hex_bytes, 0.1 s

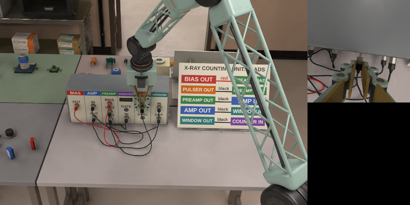R -33 962 1291, 1 99 12, 100 0 -1, 13. Camera 1087, 1 58 81, 100 -2 0

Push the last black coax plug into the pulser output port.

834800807800800800FFF
